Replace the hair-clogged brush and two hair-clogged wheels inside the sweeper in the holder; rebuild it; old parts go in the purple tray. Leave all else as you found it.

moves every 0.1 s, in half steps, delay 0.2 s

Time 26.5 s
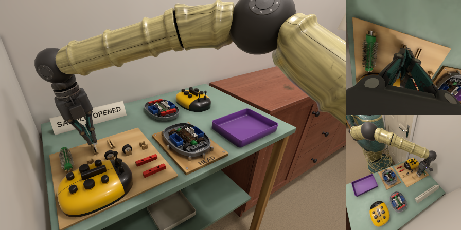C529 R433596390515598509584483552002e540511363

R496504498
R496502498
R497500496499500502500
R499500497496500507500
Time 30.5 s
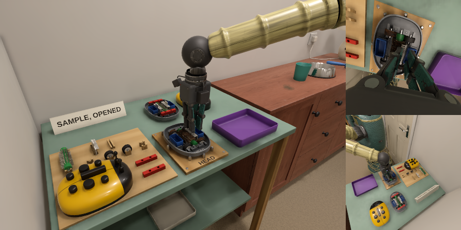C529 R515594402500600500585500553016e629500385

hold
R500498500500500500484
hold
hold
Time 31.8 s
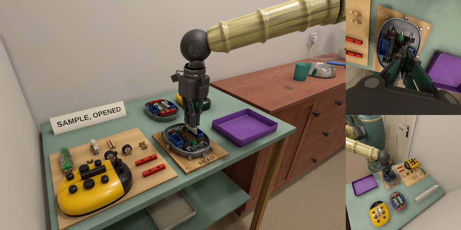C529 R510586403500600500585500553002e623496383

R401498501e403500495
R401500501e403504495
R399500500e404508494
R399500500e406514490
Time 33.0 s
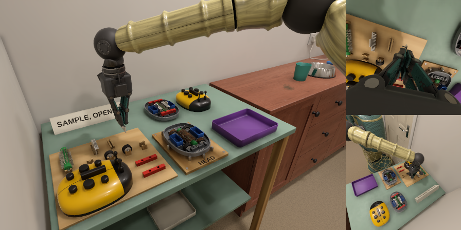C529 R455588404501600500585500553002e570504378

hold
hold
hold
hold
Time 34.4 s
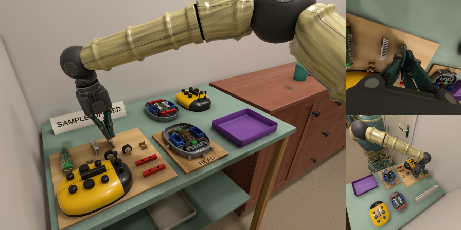C529 R445596396515598509583483553002e551507369

R496504498
R496502495
R496502495499500502500
R500504500496500507500
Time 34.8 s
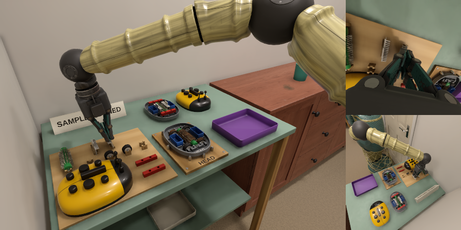C529 R444597396515598509583483553002e550507369

R504504502491500513500
R507504504488500519500
R509504505489500517500
R507504504492500512500e535510527
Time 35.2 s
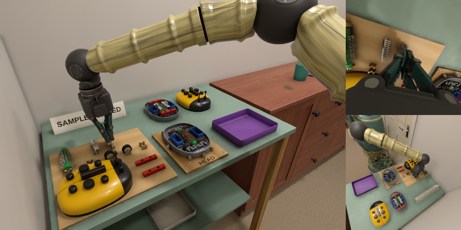C529 R445598396506600504585493553002e556508373

R505504503496500507500
hold
R502500501500500500500
hold
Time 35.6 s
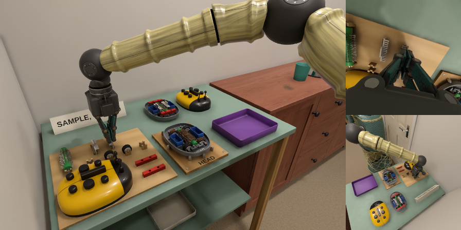C529 R446599396500600500585500553002e561509377

hold
R502498501500500500510
hold
R500498500
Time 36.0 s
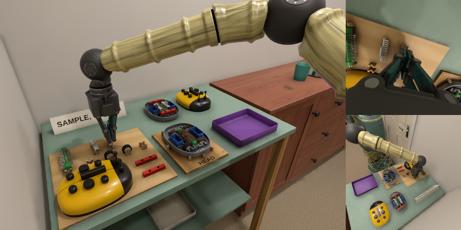C529 R446599397499600500585501553003e561509377

hold
R499492497
R501478498
R512460499
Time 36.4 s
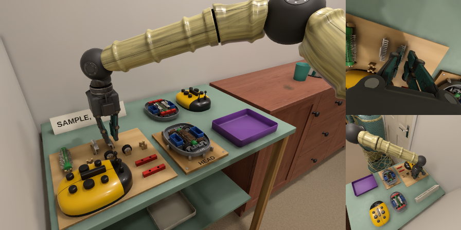C529 R446599397500600500585500553016e561509377

R531448500
R557452502e559468508
R580468505e581472517
R594486505501500498503e589474519
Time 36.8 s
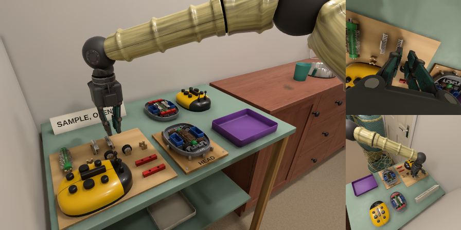C529 R453589397500600500585500553016e569503377

R597496505e592478518
R597500505498500499504
R598502506
R598500506
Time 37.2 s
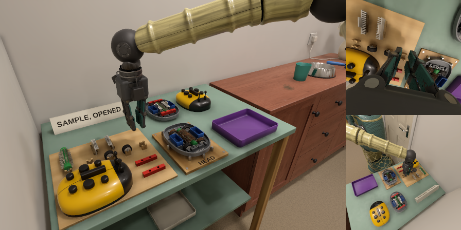C529 R474587398500600501585500553020e589498380

R597500505e593494512
R597502505501500498504e593500512
R597508507e593504507
R583520504
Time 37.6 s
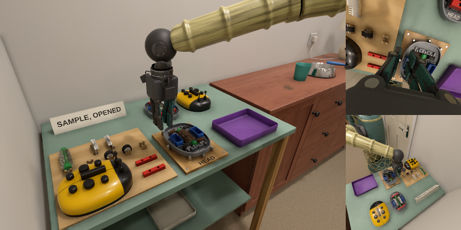C529 R496588399500600501585500553025e611496383

R559538503
R530542502
R513536500
R503524499498502499503e498512508
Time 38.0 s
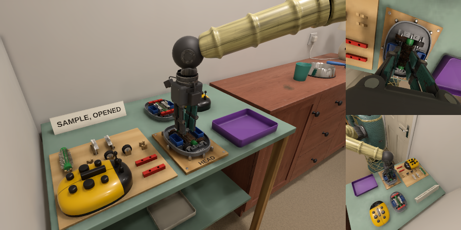C529 R509595400500600501585500553025e623498384

R500516500e496510507
R500512500500500500507e497506505
R498506499
hold
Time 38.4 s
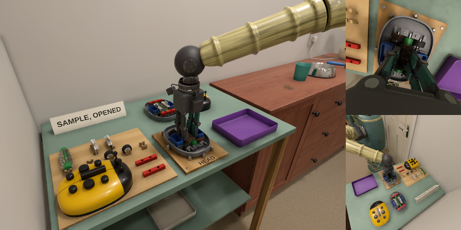C529 R510599400500600500585500552032e623500385

R500500500
hold
hold
R498500499500500500486
hold
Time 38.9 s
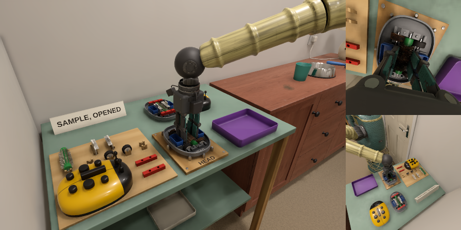C529 R510599400500600500585500553032e622500385

hold
R501498498
hold
hold
hold
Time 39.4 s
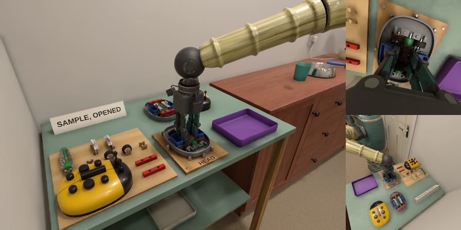C529 R510599400500600500585500553029e622500385

R500478500
R502454501
R509430500e521482486
R519418503501496498500e532484485
R534428508501480498500
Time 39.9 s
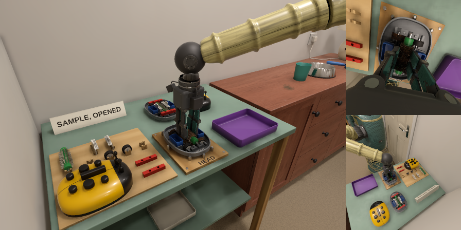C529 R510592400500600500585500552029e625497383

R548448511500462500500
R558470514500448500500
R563482517501440498500e569536511
R567492519501438498500e572546512
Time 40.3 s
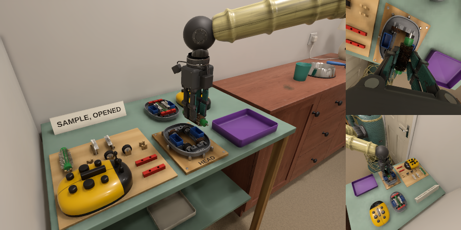C529 R519578402500600500573500569029e638498382

R575498520501438498500e576548510
R578500520500440500500e578550506
R578500520500438500500e575552503
R577502521501438498500e572554501
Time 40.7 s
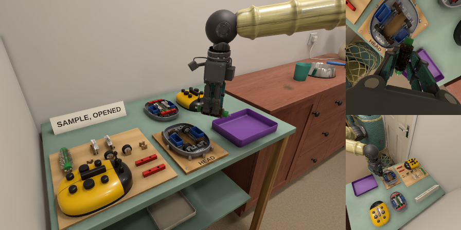C529 R535577406499600501533500594029e656509384

R575500520501438498500e568556499
R571502519501438498500
R566508516501440498500
R560516515501444498500
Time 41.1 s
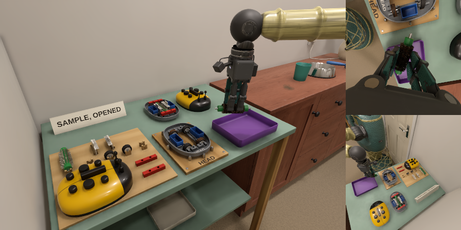C529 R552577411499600500485500599029e672522384

R554524514501450498500
R539538511501470498500
R523546507
R511530501
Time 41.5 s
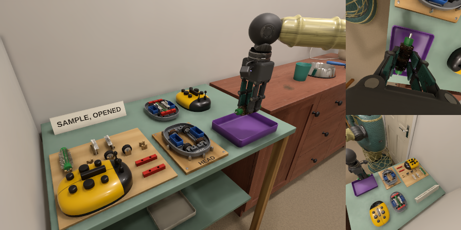C529 R565581414499600500448500586029e682533382

R504508500
hold
hold
R499500497
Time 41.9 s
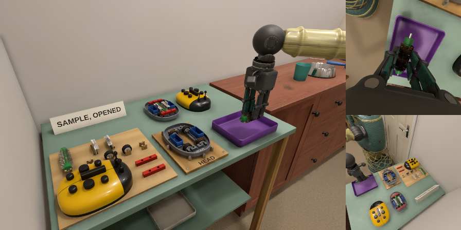C529 R567587415500600500447500585029e683535382

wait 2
R498498499
hold
R498496499
hold
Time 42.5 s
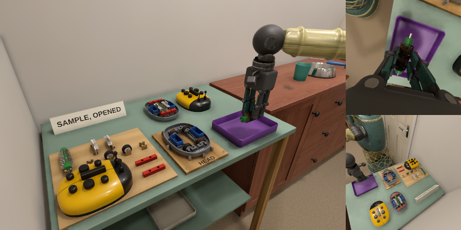C529 R567587415500600500447500585029e683535382

hold
hold
R499524497e503516504
R499546497
R498556499500502500500
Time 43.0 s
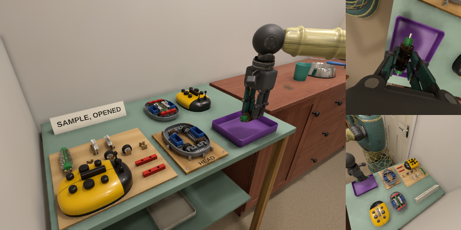C529 R567587415500600500447500585029e683536383

R498552499
R499540497500502500500
R500526500
R500512500
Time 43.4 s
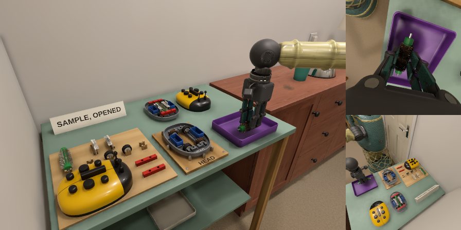C529 R567600414500600500448500586029e683539383

R499502497500500500511
hold
hold
hold
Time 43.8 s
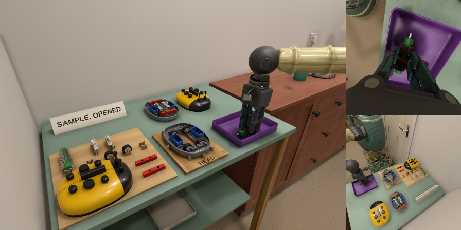C529 R567601414500600500448500586036e683540384

hold
hold
R500482500
R498462499
R490440497
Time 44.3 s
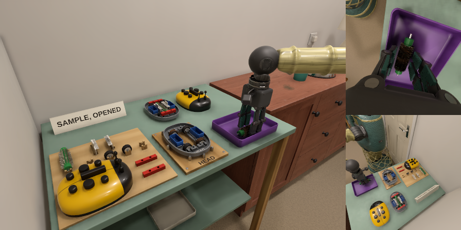C529 R567601414500600500448500586040e683539383

R478426495e481468502
R453430491e458450508
R430448487
R411468486
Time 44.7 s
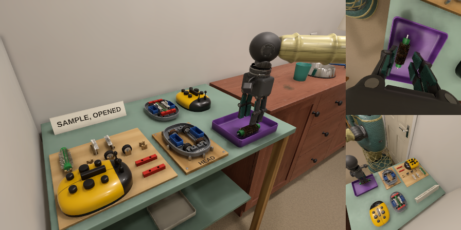C529 R563588414500600500448500586040e678532384

R404484482
R403496484
R403498484499498502497e410460514
R403500484e410468512
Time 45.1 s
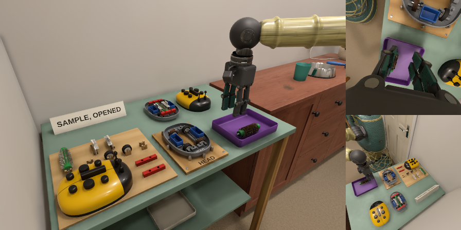C529 R544582411501600500448500586040e659516387

R401500483e408470509
R401500483e407472506
R401500483e406476503
R404500485e409482503
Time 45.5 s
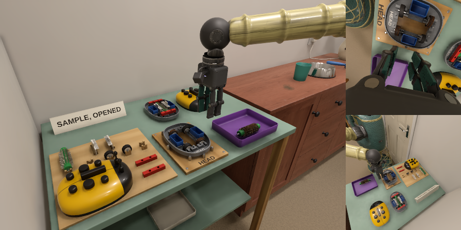C529 R522582408501600499448501585037e637509389

R407502484e410486501
R419516487e421494500
R436530489e436504501
R467532494e466510505
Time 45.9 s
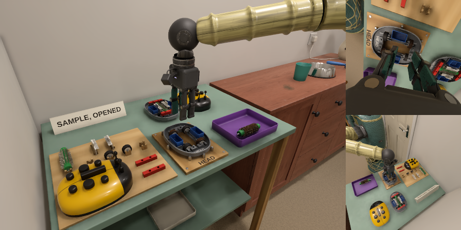C529 R499583404501600500448501585037e617506389

R491524500
R500512500
hold
hold
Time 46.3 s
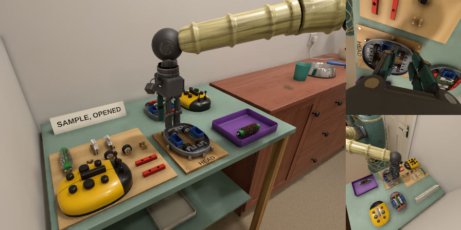C529 R495588403500600500448500585037e612508390

hold
hold
hold
hold
hold
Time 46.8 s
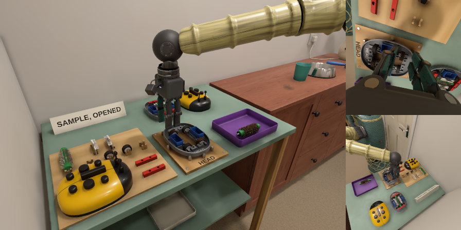C529 R495589403500600500448500585037e613508390

hold
hold
hold
R502500501
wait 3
R500524500500500500478
R500546500
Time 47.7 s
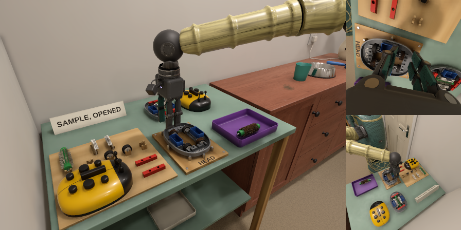C529 R495589404500600500448500585037e613508390

R499542502
R500524500
R499514497
R499512497e500510504
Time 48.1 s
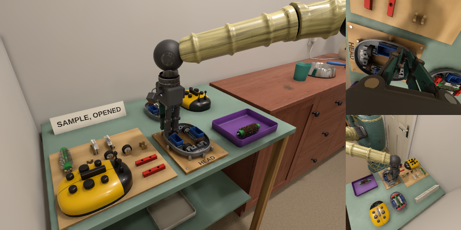C529 R495596404500600500448500585015e612510391

R500508500
hold
R500500500
hold
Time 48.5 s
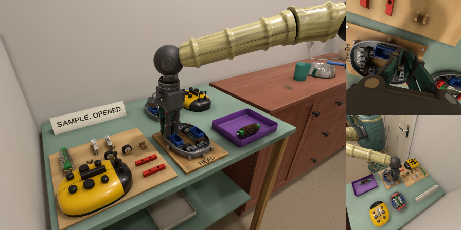C529 R495599404500600500448500585015e612511392

R500500500503500499485
hold
R501500498500500500500
hold
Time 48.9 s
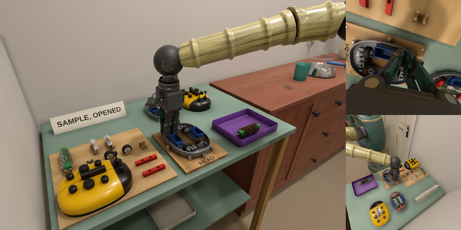C529 R495599404500600501448499585011e611511392

R500494500
R500474500
R503448499
R511426501e519478489
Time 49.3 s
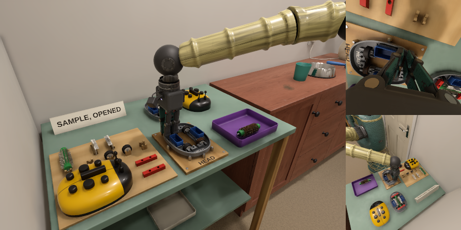C529 R495597404500600500448500585011e612510391

R523420507e531482491
R551430519
R576450528
R590472535e586510499
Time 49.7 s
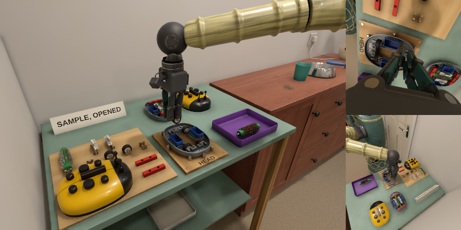C529 R501581406500600500448500585011e620506389

R595490538e589522503
R597500539e589528501
R598500537e589530498
R598500537e588534496
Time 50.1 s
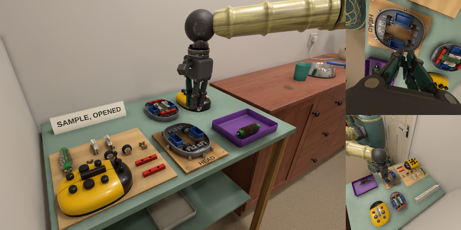C529 R522577414499600500448500585011e640510389

R598500537e585536492
R600500538e583540491
R598502537e580542489
R595512538e575548489
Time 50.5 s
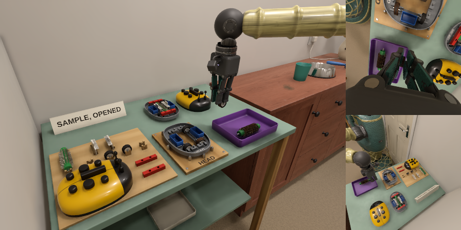C529 R544577422499600500448500585011e660518387

R590524535e571554489
R564536524e550546494
R534540513
R512528504
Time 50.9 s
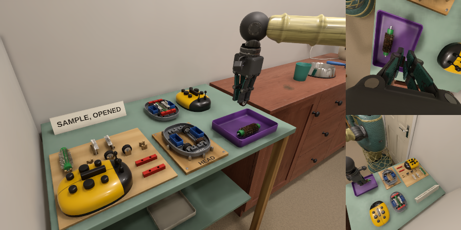C529 R563582429499600500448500585011e675530385

hold
hold
R500498500
hold
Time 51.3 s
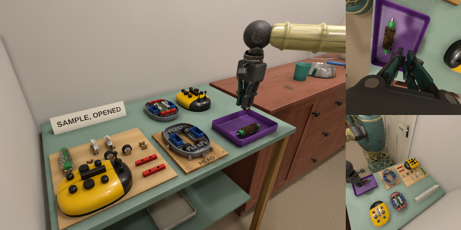C529 R564585430500600500448500585011e676531385

hold
hold
hold
R499498497
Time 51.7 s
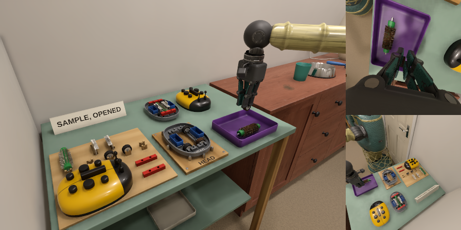C529 R564585430500600500448500585011e676531385

R497498496
hold
R498498499
hold
hold
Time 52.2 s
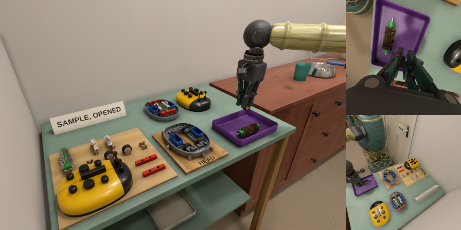C529 R564585430500600500448500585011e676531385

R500524500
R500548500
R502560501
R503558499
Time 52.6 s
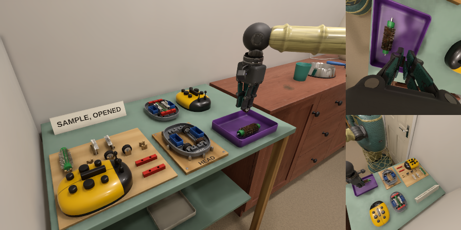C529 R564590430500600500448500585011e676533385

R501544498
R498526499
hold
R501502498500500500511
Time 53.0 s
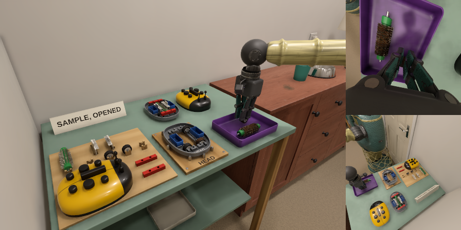C529 R565600430500600500448500585011e677535386

hold
hold
hold
hold
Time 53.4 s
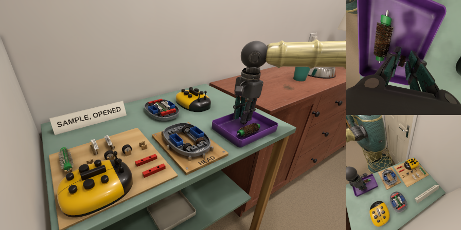C529 R565601430500600500448500585022e677535386

hold
R498482499e500502500
R499460497
R493440492
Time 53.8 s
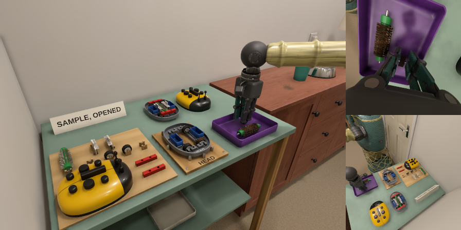C529 R565599430500600500448500585022e677536386

R480426483
R461434466
R443450448501500498503e460456504
R430470439e452458507
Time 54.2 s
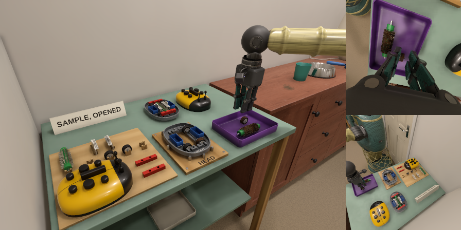C529 R560586426500600500448500585022e674529385

R426488435500500500506
R424498434
R426500435499500502503
R424500434e438466506
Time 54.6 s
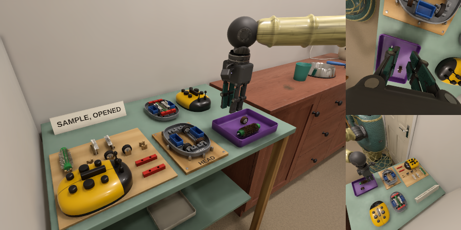C529 R544582412501600501448500585028e662519387

R427502436500500500503e436470507
R436516445
R449530456
R473532475
